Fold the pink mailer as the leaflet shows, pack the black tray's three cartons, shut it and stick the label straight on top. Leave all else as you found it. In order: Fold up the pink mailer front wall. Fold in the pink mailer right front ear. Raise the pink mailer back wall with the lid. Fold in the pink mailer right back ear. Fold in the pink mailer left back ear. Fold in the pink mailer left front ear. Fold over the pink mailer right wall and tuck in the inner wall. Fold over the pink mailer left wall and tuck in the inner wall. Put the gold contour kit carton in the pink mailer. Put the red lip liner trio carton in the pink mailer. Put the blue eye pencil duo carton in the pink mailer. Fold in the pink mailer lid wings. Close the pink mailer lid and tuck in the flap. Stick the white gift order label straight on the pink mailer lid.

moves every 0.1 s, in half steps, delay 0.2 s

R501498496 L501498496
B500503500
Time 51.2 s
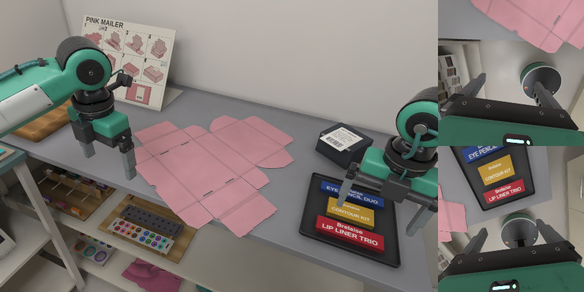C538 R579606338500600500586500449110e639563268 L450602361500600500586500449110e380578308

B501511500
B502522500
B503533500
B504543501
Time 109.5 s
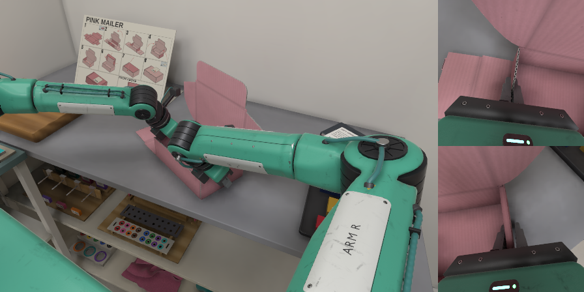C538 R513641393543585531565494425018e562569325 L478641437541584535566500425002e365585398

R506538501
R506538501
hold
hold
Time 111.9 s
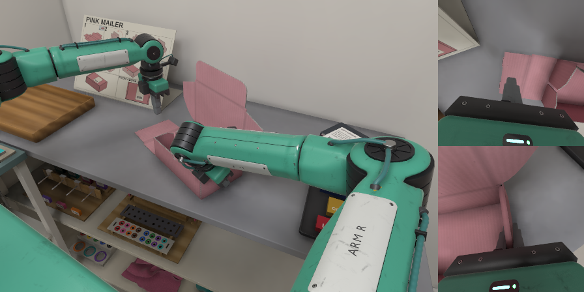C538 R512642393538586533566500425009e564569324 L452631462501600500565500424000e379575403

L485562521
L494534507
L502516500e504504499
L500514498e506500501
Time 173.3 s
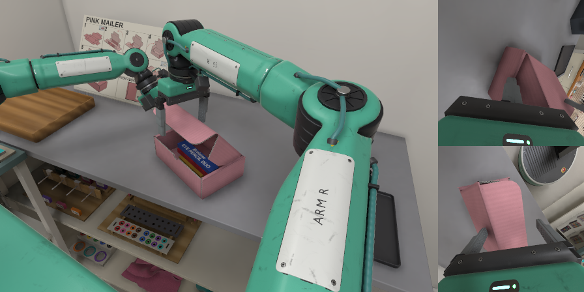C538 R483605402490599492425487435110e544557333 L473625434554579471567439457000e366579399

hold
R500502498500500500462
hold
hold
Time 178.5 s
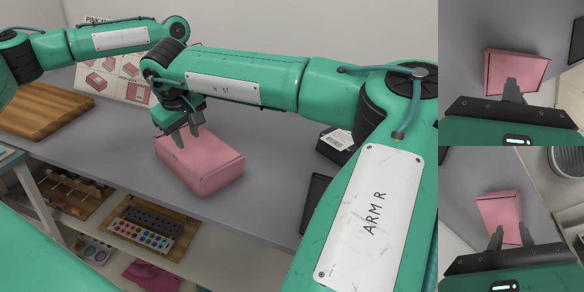C538 R487603389512596527429527435035e557542322 L486608428522594474561466428000e390564403

hold
hold
hold
R500498498500500502500
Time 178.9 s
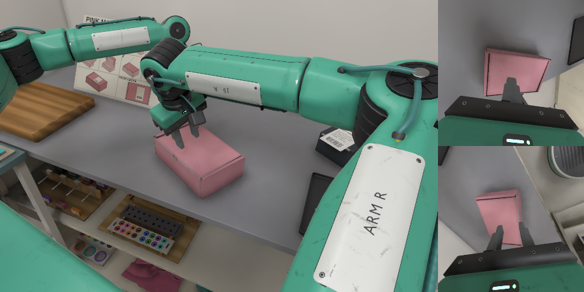C538 R488603389512596527429527435035e557542321 L487608428522594474561466429000e390564403

R497500497499500506500
R493506496498500510500e506508499
R487510495498502518500e511508496
R478512495498502526500e518512494
R470512496496502536500e522518492
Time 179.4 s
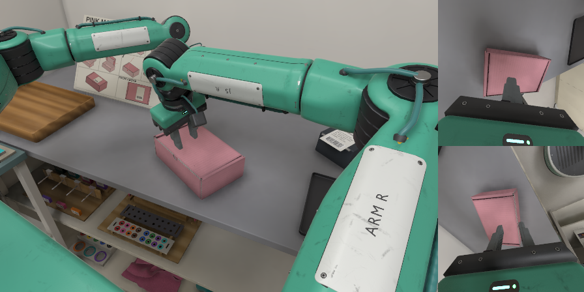C538 R486605388505597525427521435035e558542321 L486608428522594474561466429000e390564403

R466512497495504542500e524522491
R461506500495508550500e529526488
R460498504496512556500e534526483
R461488510497516563500e537530481
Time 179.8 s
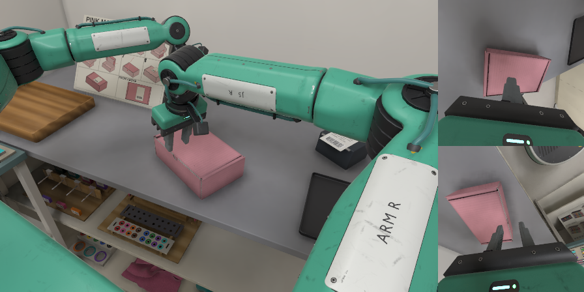C538 R479607388478595523422497437035e563546319 L486608428522594474561466429000e390564403

R466478517498522567500e539536480
R474464527499528569500e542538476
R490454539503534572500e543538472
R509446551502540574500e543540470
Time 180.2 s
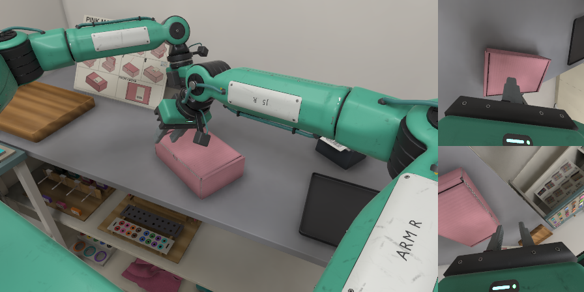C538 R472603393441576527424460449035e571551314 L487608428522594474561466429000e390564403

R534442562502548574500e544540466
R562442573503554572500e542544466
R590448575504560568500e543548462
R619460575503566564500e541546460
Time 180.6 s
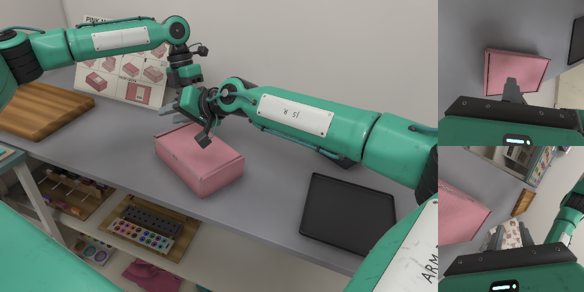C538 R478592406424539551442424471035e580557307 L487608428522594474561466429000e390564403

R645472570502570560500e537542461
R661490559501572553500e532544464
R676508546498572547500e531538462
R684528529495572542500e529540461
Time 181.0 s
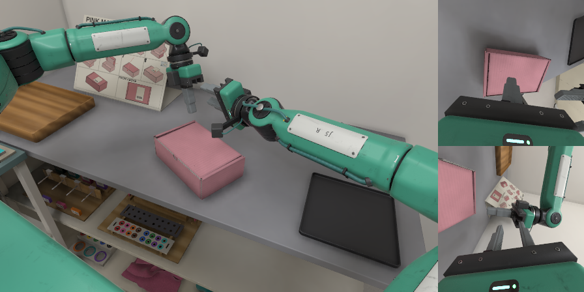C538 R506586421447509584471405492035e588565299 L487608428522594474561466429000e390564403

R683538513492572535500e524534464
R673550494491568531500e522530466
R662556480491564525500
R646556470490558520500
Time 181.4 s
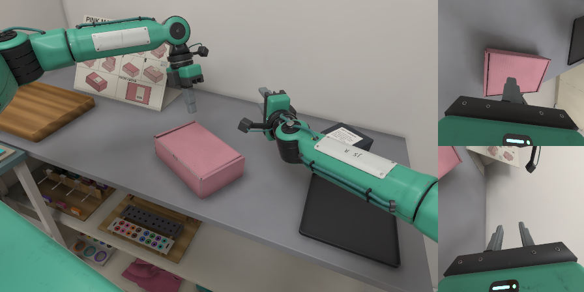C538 R544594424492506600497400506035e593571291 L487608428522594474561466429000e390564403

R624556463488550516500
R604548461489542514500
R581542464492536510500
R558530469492526507500
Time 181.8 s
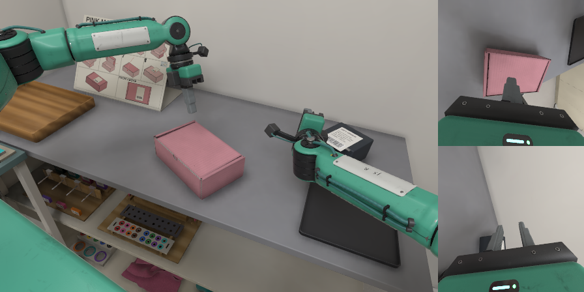C538 R571606418527515595513402512035e597575284 L487608428522594474561466429000e390563403

R538520477495518505500e500502500
R519508488
hold
hold
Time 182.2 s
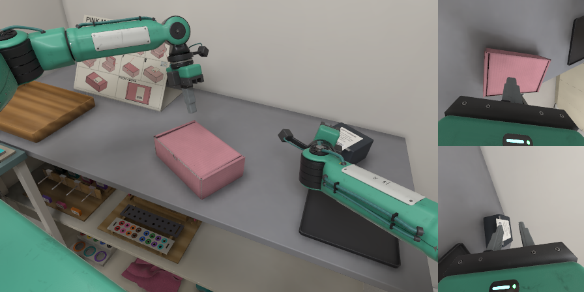C538 R580611413539520590519403513035e598576283 L487608428522594474561466429000e390564403

hold
R498498498
hold
R497498497
R496498499
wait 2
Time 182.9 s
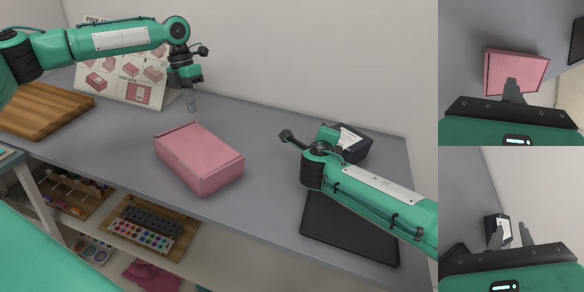C538 R580611413539520590518403513035e598576283 L487608428522594474561466429000e390563403

hold
R511528506501500496500
R523556517503500495500
R536566530
R545548536502500498500
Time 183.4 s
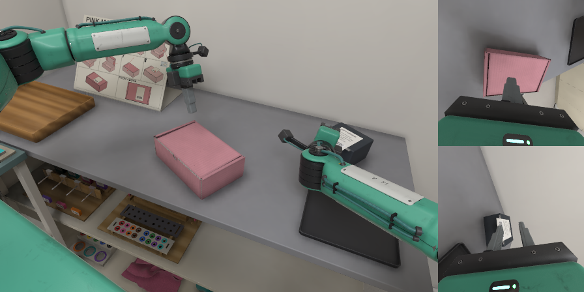C538 R581614414539519590517402513035e597580284 L487608427522594474561466428000e390563403

R546526532
R538510524
R522500513
R507498504
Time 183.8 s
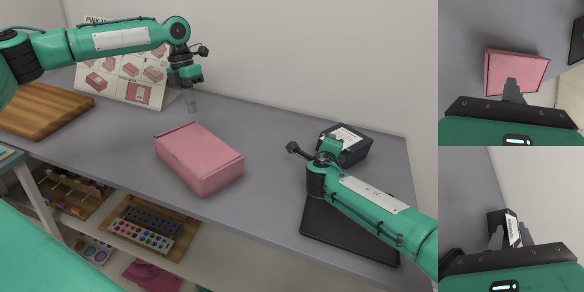C538 R590624422540517590516402511035e594586287 L487608428522594474561466429000e390563403

hold
R498498498500500500465
hold
hold
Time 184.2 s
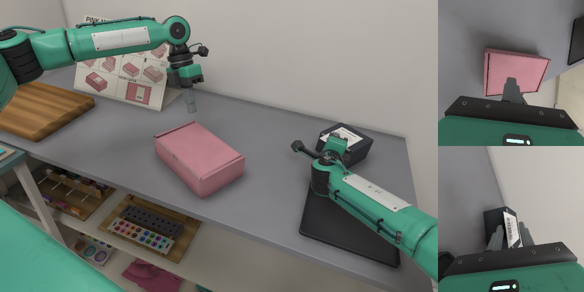C538 R592624423540517590516402511035e594586288 L487608428522594474561466429000e390563403

hold
hold
hold
hold
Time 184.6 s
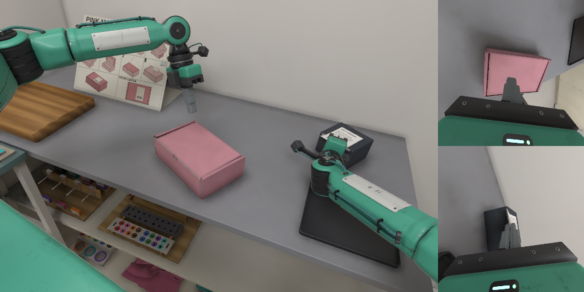C538 R592624423540517590516402512000e594586288 L487608428522594474561466429000e390563403

R500480498
R502464500
R504452501
R500452500502500498500
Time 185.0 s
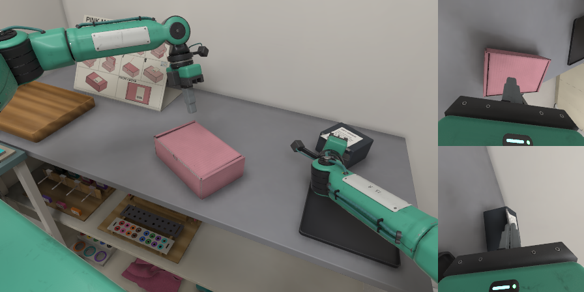C538 R592622423540517590516402511000e595584287 L487608428522594474561466429000e390563403

R486432497507504497500
R465420492509508498500
R432434483506504501500e497476512
R403470473503498505500e496484511
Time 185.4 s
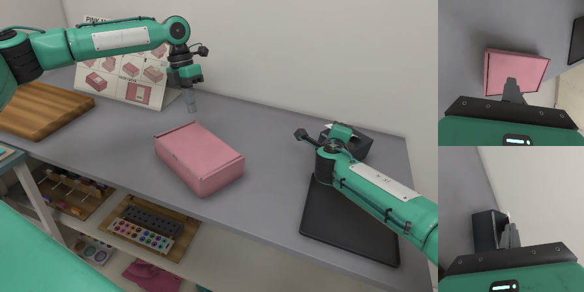C538 R591610423542514590515402508000e595580287 L487608428522594474561466429000e390563403

R390492468501496504500
R388496468499494504500
R389502466497494503500
R389500466497494503500e484500529
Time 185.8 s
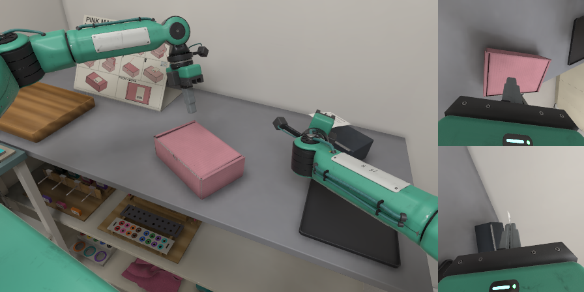C538 R572604418541513590517402507000e594578289 L487608428522594474561466429000e390565403

R386500467498494502500
R390498468498492502500
R390500468498492502500
R388498468498494502500e467502548
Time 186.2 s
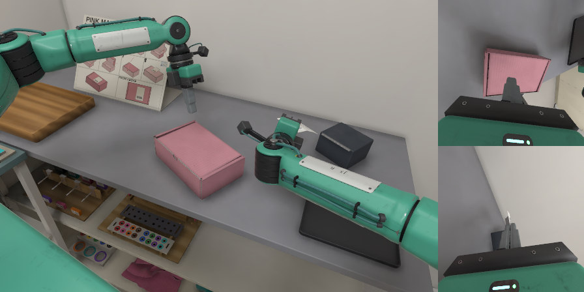C538 R548604411536516592519402510000e591578295 L487608428522594474561466428000e390565403

R388500468498494500500e465502550
R388498468498492500500e458506552
R391500466498492500500e454510553
R391500466498494498500e447510558
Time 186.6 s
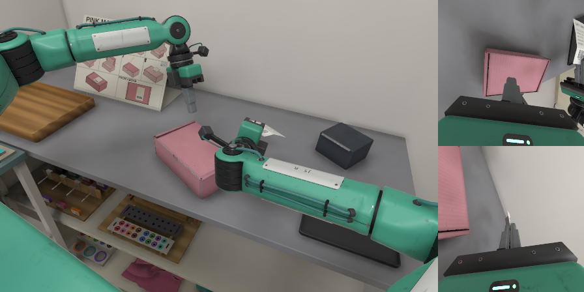C538 R525604405531518593519403512000e583579305 L487608428522594474561466429000e390564403

R390498470498494498500e440508561
R389502476500496498500e427512566
R395510502501504494500e408516574
R405516525502512492500e391520577 L500496498
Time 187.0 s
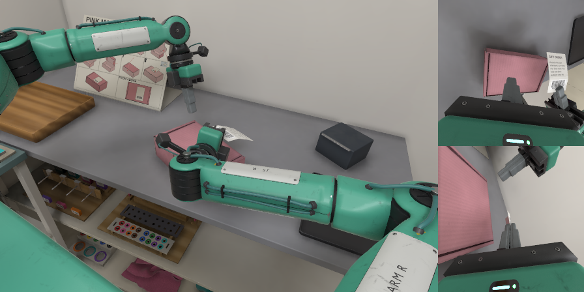C538 R502605399527519594517403514000e571580318 L487608428522594474561466429000e390565403

R442510522501510496500
R478502506
hold
hold
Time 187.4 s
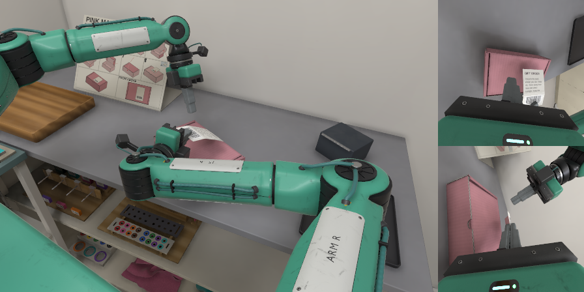C538 R486607402533517593514402513000e556583328 L486608428522594474561466429000e390564403

hold
hold
R500500500
hold
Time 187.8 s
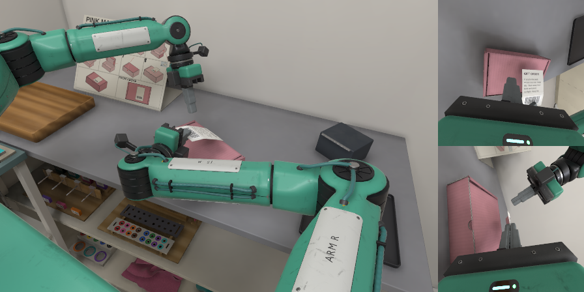C538 R486607402533517593515402513000e556583328 L487608428522594474561466428000e390564403

hold
hold
R504514499
R506532499
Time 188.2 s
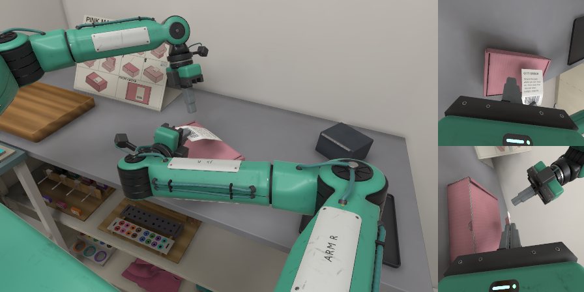C538 R486607402533517593515402513000e556583328 L486608428522594474561466429000e390564403

R506542499
R504540499 L503500495
R501540496e496520499 L518510481
R501538496 L535522469
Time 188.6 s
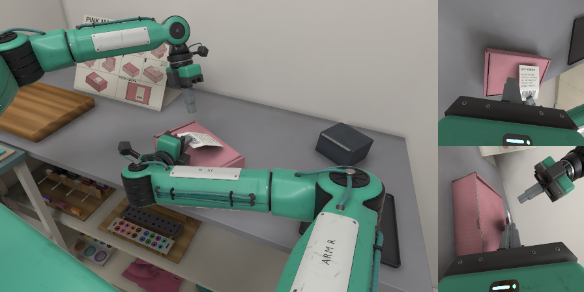C538 R487615403533517593515402513000e556588327 L487608428522594474561466429000e390564403

R501532496 L547530461
R503526497 L549530461
R500512498 L547528461
L543528460
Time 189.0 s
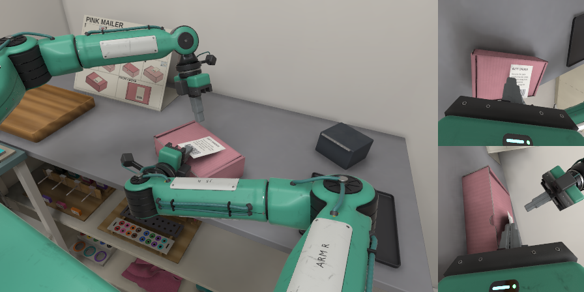C538 R487623403533517593515402513000e556592327 L495614421522594474561466429000e395567404

L536536465e531512500
L530542474
L517534485
L506522493
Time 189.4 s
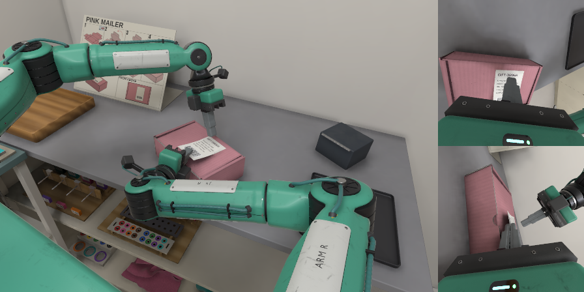C538 R487623403533517593515402513000e556592327 L503621415522594474561466429000e401570404

L501512496
L498510498
R501498496
L500506498
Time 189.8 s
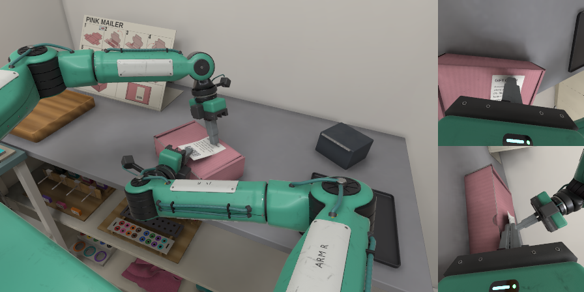C538 R487623403533517593515402513000e556592327 L504625414522594474561466429000e402571404

hold
hold
R501498496500500500510
R501498496500500500508
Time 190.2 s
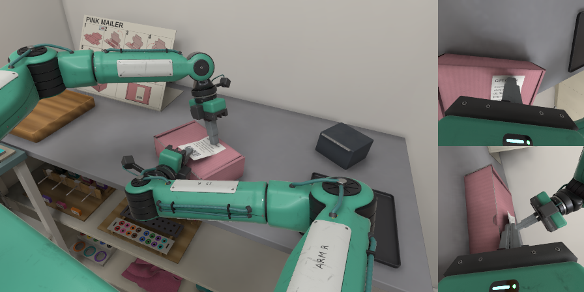C538 R487623403533517593515402513000e556592327 L504625414522594474561466429000e402572404

hold
hold
R492498490
R476496477
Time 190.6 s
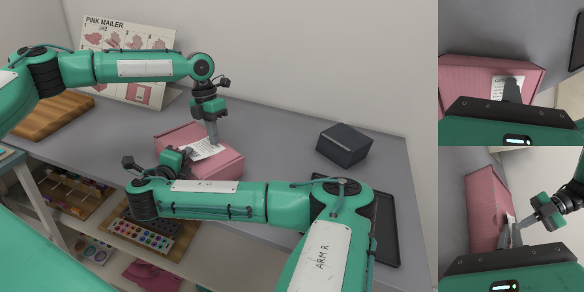C538 R487623403533517593515402513006e556592327 L504625414522594474561466429000e402572404

R462494465
R459496463e472506515
R468502469502500500494
R488514479
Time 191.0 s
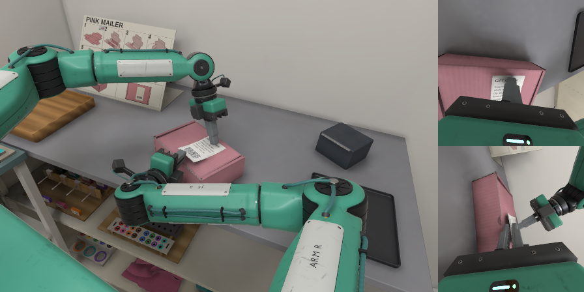C538 R481623397533517593515402513006e551593329 L504625414522594474561466429000e402572404

R505524485500500500500
R516524491
R515516495 L493506492
R509508498 L483506482
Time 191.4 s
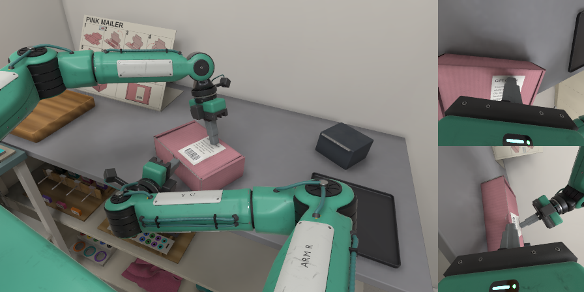C538 R480627394533517593515402512000e551596329 L504625414522594474561466429000e402572404

L473506474
R502500498 L468508469
L468508469e469500500
L469508471e472498498
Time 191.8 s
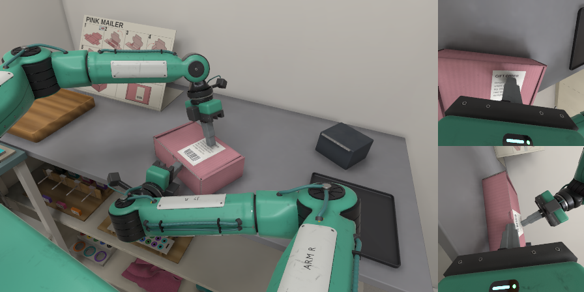C538 R481628393532517593515402512000e552597328 L499625410523594475561466428000e396572404

Re502496500 L468508469
L468508469
L468508469
L467506471
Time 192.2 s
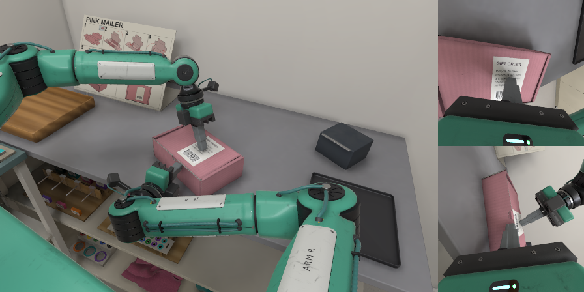C538 R481628393532517593514402513000e552596329 L494625406523594475561466428000e390570404

L467506471
L467506471
L475506474
hold
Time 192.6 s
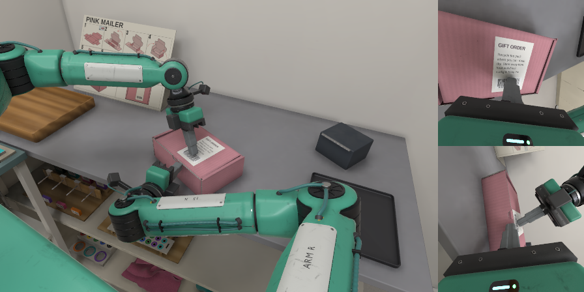C538 R481628393532517593514402512000e552596329 L488625401523594475561466428000e383570403

hold
hold
L497504493
R503486495 L497488493
R508464483 L497460493
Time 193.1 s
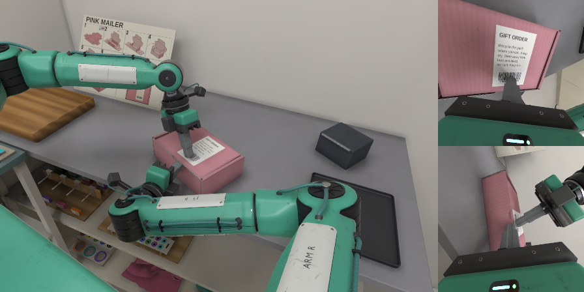C538 R481628393533517593515402513000e552596329 L486626399523594475561466428000e382571403

R518446475497496505530 L487440512500500500540
R532442474489492514500 L461442537500500500540
R541442480486488519500 L441452557500500500540
R543444483483486523500e581462448 L435456564500500500540
